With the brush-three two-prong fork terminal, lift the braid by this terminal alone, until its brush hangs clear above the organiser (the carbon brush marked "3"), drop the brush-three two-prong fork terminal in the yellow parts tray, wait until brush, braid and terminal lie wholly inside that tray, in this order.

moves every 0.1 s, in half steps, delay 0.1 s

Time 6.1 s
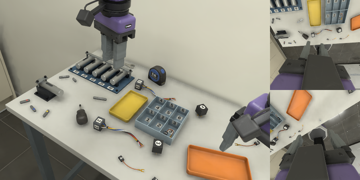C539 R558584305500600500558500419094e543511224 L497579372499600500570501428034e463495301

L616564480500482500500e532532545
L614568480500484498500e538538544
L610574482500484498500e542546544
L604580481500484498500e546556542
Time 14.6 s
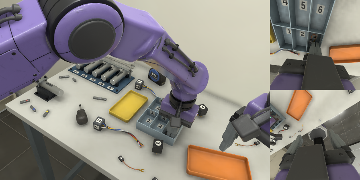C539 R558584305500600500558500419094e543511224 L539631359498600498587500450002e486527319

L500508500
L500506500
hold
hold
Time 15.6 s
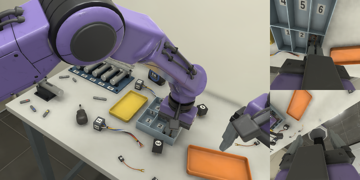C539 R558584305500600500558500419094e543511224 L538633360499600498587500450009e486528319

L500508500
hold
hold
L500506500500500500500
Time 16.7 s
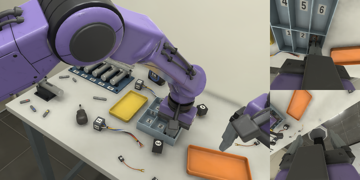C539 R558583305500600500558500419094e543511224 L538633360499600499587500450002e486528319

hold
L500496498
L500484498
L500464500
L500450500
L502454496
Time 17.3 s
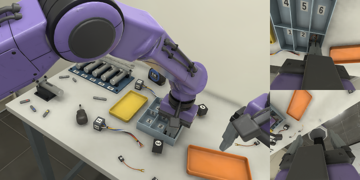C539 R558584305500600500558500419094e543511224 L538629360499600498587500450002e485525319

L507470493500500500520
L511486491
L515494493
L512498495
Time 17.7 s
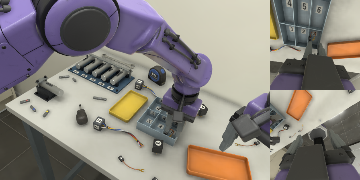C539 R558584305500600500558500419094e543511224 L540625359499600498587500450022e484523317

hold
hold
hold
hold
L500510498
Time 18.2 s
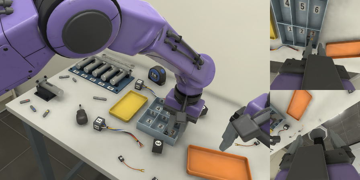C539 R558584305500600500558500419094e543511224 L541625358499600498587500450022e485524317

L500522496
L500532498
L500536498
L500532500
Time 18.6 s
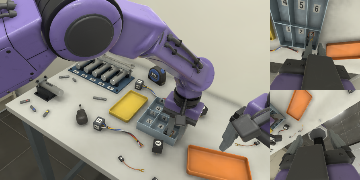C539 R558584305500600500558500419094e543511224 L541628358499600498587500450022e486526318

L498528500
L500520500
L500514500
L500508500
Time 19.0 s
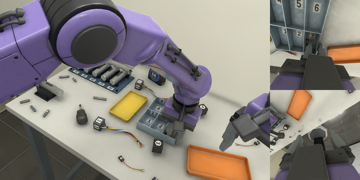C539 R558584305500600500558500419094e543511224 L541633358499600498587500450022e486529319

hold
hold
hold
L500504500498500500494
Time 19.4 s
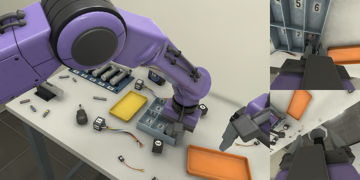C539 R558584305500600500558500419094e543511224 L541633358499600499587500450022e487529319

hold
hold
hold
hold
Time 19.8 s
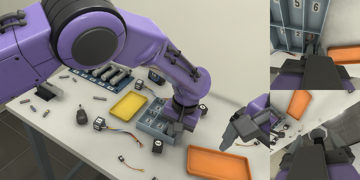C539 R558584305500600500558500419094e543511224 L541633358499600498587500450016e486529319

hold
L500498500
L498488500
L498472500
L500454500
L500450500
L500458500
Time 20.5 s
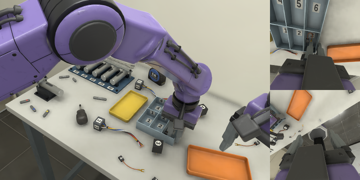C539 R558584305500600500558500419094e543511224 L541628358499600498587500450016e485525318

L496472502
L492484505
L492492505
L494496503
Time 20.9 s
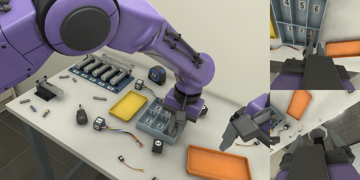C539 R558584305500600500558500419094e543511224 L540624358499600498587500450016e484523318

hold
hold
hold
L503500514510500495492
L508500529521498488500
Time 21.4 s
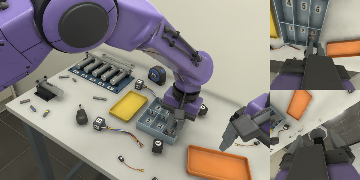C539 R558584305500600500558500419094e543511224 L539623359499600498587500450016e484522317

L509500539529498485500e497484484
L509498537529500485500
L508498529523500488500
L506500521517500491500
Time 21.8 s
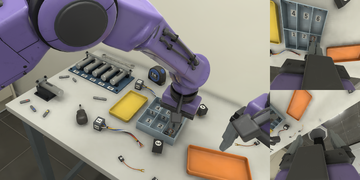C539 R558584305500600500558500419094e543511224 L541623365507599513587500451006e483520315

L503508512508500495500e498500504
L501516506e499506512
L500528502e501512516
L500534500
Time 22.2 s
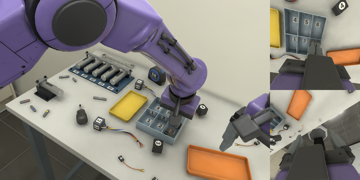C539 R558584305500600500558500419094e543511224 L541625367510598518587500451006e483521316

L500534500
L500528500
L500522500
L500514500
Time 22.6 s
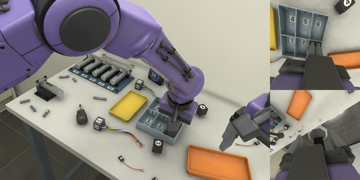C539 R558584305500600500558500419094e543511224 L541630367510598518587500451006e485524317

L500508500
hold
hold
hold
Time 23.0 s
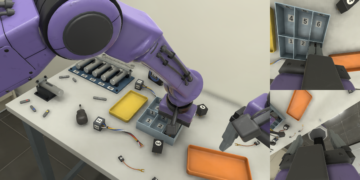C539 R558584305500600500558500419094e543511224 L542632367510598518587500451006e485524317

L500504498
L502508498
L500508500
hold
L496502498
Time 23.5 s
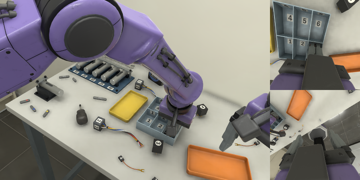C539 R558584305500600500558500419094e543511224 L542633367510598518587500451006e485525317

L493500493
L493498489
L493498489
L497500492
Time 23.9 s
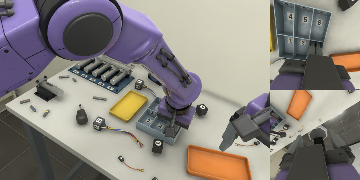C539 R558584305500600500558500419094e543511224 L541633365510598518587500451006e485524316

hold
L502500498
L504500498
L506500497
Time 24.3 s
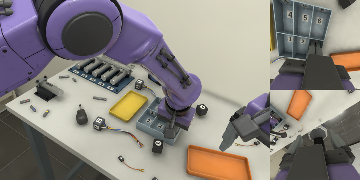C539 R558584305500600500558500419094e543511224 L541633365510598518587500451006e485524316

L508500497
L506500497
hold
hold
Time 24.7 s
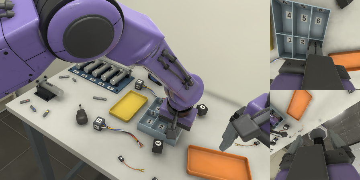C539 R558584305500600500558500419094e543511224 L542633364510598518587500451006e485524316

hold
L500500500494500503500
L500498500487500507500
hold
hold
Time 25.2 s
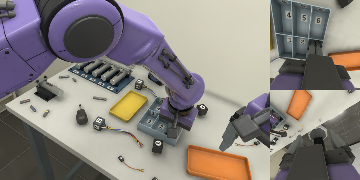C539 R558584305500600500558500419094e543511224 L542633364508599514587500451006e485526318

L502500498498500502500
hold
L504500496
L504500498
